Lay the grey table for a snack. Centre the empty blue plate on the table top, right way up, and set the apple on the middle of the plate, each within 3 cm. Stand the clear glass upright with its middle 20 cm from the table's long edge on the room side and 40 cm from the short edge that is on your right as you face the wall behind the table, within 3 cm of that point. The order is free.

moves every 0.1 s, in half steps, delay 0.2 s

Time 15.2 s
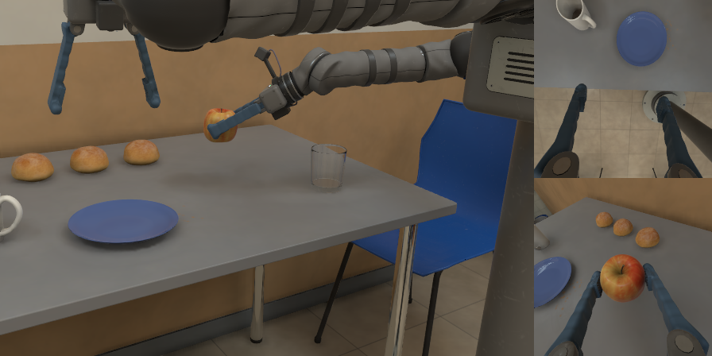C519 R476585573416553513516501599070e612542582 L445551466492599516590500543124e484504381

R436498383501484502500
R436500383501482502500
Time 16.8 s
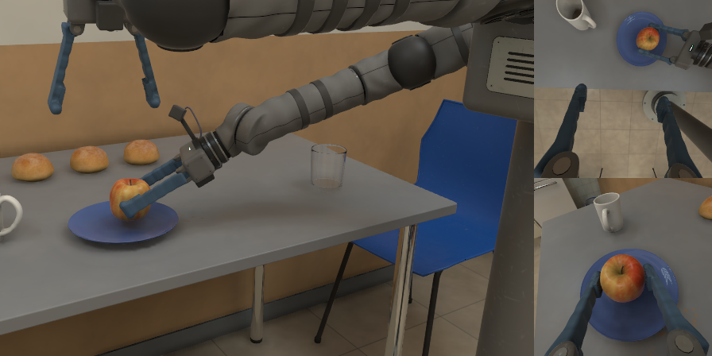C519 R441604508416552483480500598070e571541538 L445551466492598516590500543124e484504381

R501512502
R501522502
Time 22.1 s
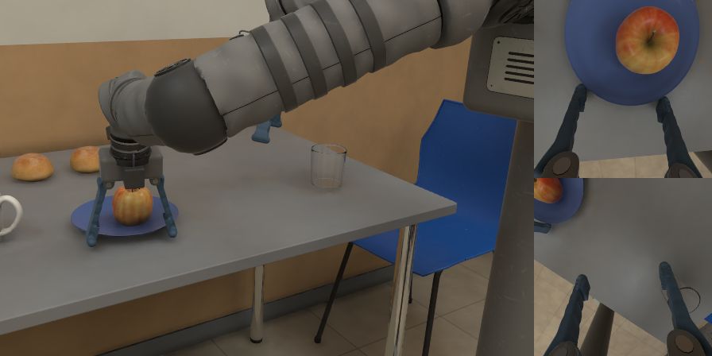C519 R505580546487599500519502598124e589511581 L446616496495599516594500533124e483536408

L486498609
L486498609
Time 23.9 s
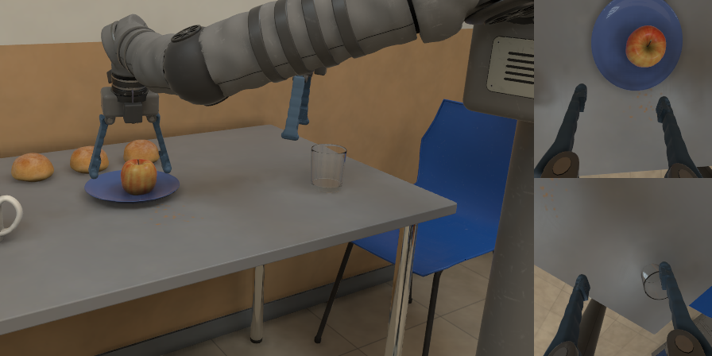C519 R522582560493600500521501598124e602510590 L438595530494598517594500534124e482531445

R578532562500502490500 L484448492
R559536546
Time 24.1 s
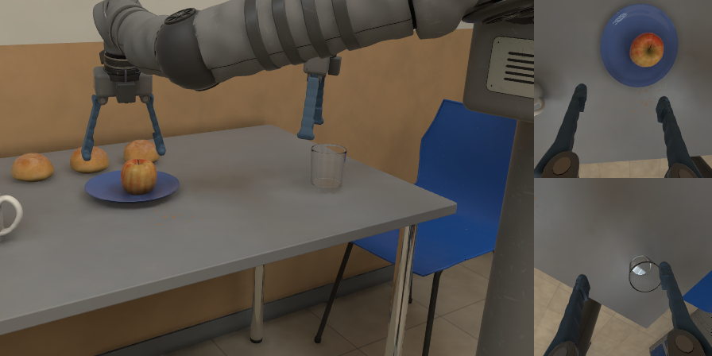C519 R530583566496600500522501597124e610510594 L436587528494598516594500535124e480526444

R535528527
L500500500
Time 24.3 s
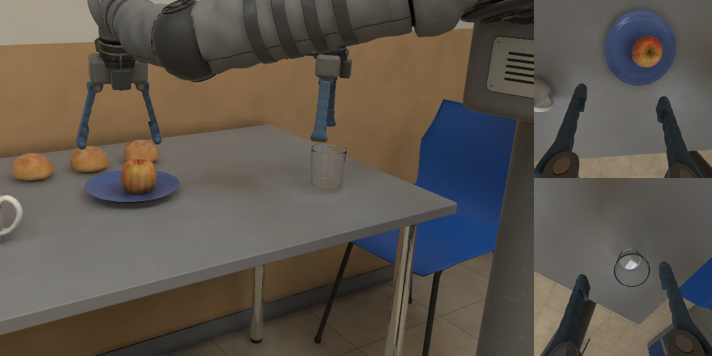C519 R537586572498600500523500597124e616511596 L435582528494598516594500535124e479523444

hold
hold
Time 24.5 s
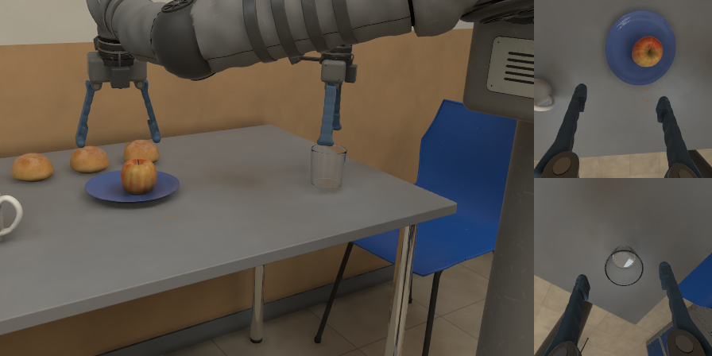C519 R540589574499600500523500597124e620512597 L435582527494599516594500535124e479522444

R500524500500502497500
R501550502
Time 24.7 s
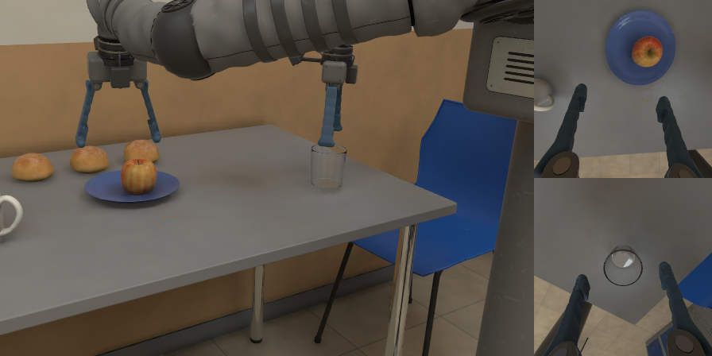C519 R540589574499600500523500597124e620512598 L435582527494599516594500535124e479522444

R501576502
R501582502
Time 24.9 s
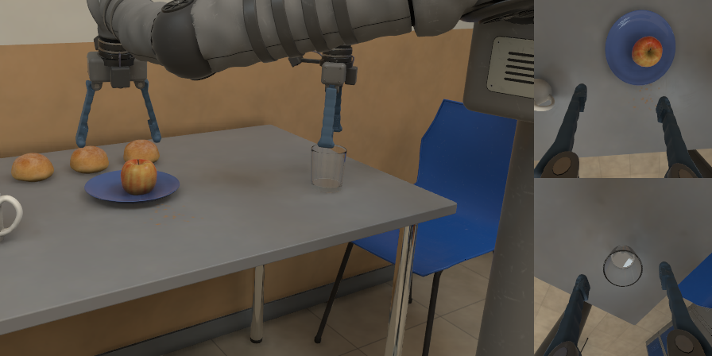C519 R540591574500600500523500597124e620513597 L435582527494599516594500535124e479522444

R502576499
R502562499
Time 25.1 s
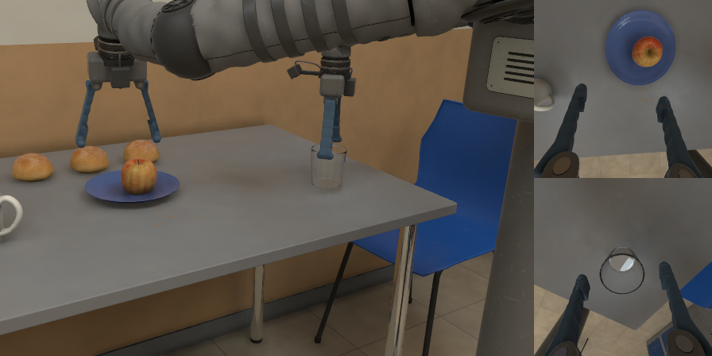C519 R540598574501600500524500597124e619516596 L435582527494599516594500535124e479522444

R500536500
hold
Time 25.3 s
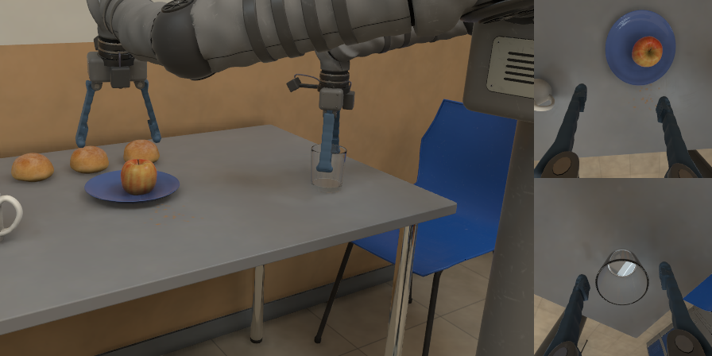C519 R540604574501600500524500597124e619520595 L435582527494599516594500535124e479522444

R500504500
hold
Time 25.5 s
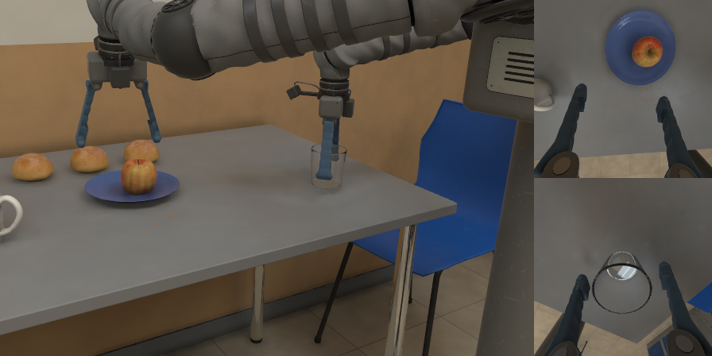C519 R541608574501600500524500597124e619523594 L435582528494599516594500535124e479522444

hold
R500500500500500500460
R500500500500500500460
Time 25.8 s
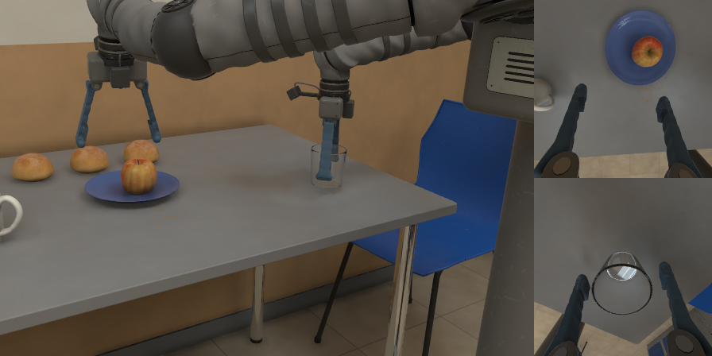C519 R541608574500600500524500597124e619523594 L435582527494599516594500535124e479522444

R500500500500500500460
hold
R500500500500500500460
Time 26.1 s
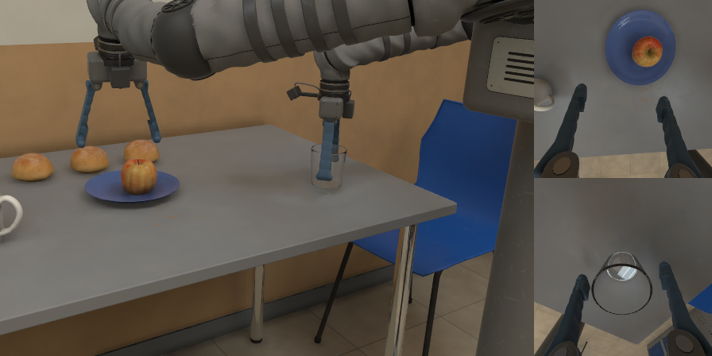C519 R541608574500600500524500597124e619523594 L435582527494599516594500535124e479522444

R500500500500500500460
R500500500500500500460
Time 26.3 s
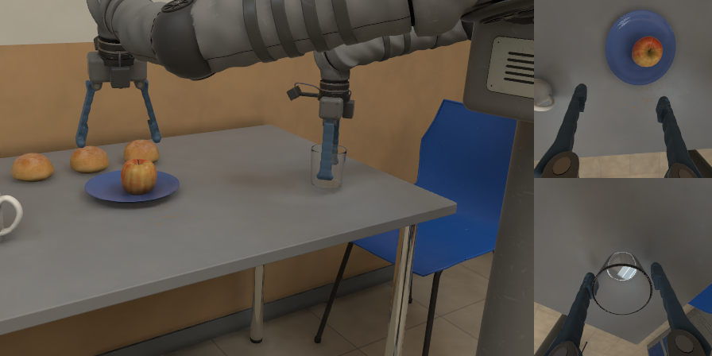C519 R541608574500600500524500597085e619523594 L435582527494599516594500535124e479522444

R500500500500500500460
R500500500500500500490
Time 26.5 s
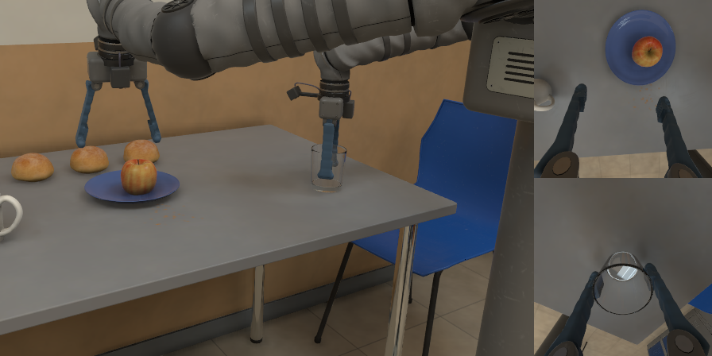C519 R541608574500600500524500597077e619523594 L435582527494599516594500535124e479522444

R500500500500500500490
R496488498500500500490
R490466493
R469448478
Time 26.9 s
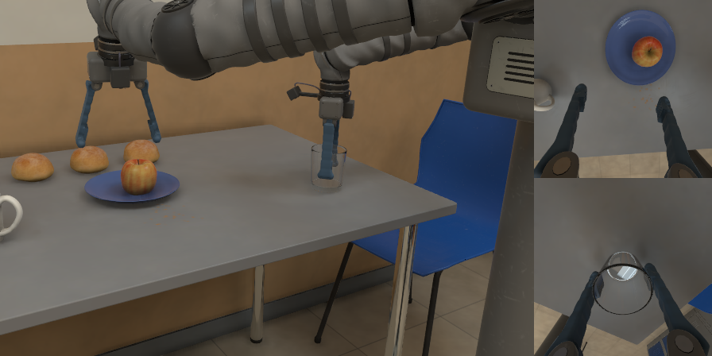C519 R541608574500600500524500597077e619523594 L435582527494599516594500535124e479522444

R443442460
R419450443
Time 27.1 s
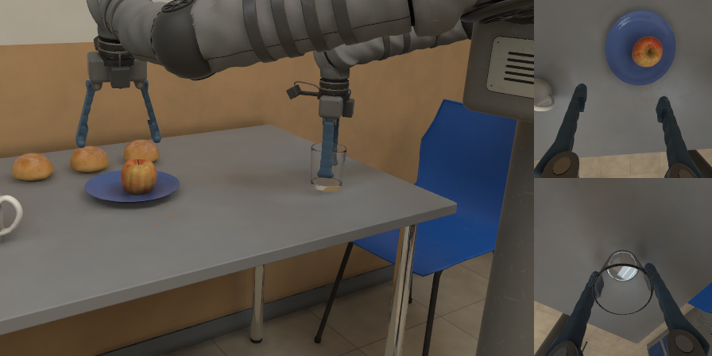C519 R540606574500600500524500597077e619522595 L435582528494599516594500535124e479522444

R405466431
R398480426
